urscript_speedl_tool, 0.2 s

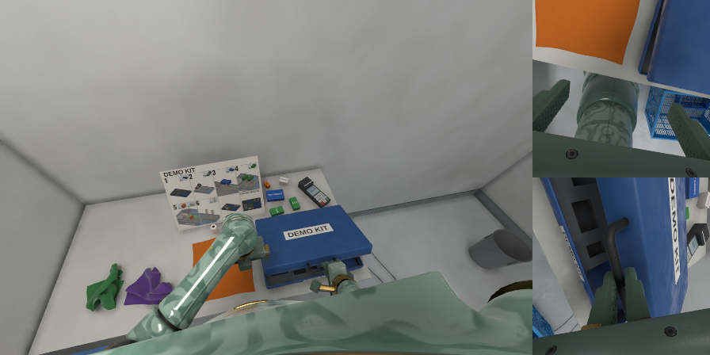R 206 767 206, -11 79 60, -16 -61 78, 10. L -62 653 193, 0 100 0, 98 0 20, 110. Base. Head -12 52. Camera 937, 0 78 62, 100 0 0

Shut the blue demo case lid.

speedl(in_tool([-0.001, -0.106, 0.062, -0.11, -0.02, 0.00]), a=5) # right
rq_move(239) # right
speedl(in_tool([0.000, 0.000, 0.000, 0.00, 0.00, 0.00]), a=5) # left
rq_move(0) # left
set_base([0.000, 0.000, 0.00])
set_head([0.00, 0.00])
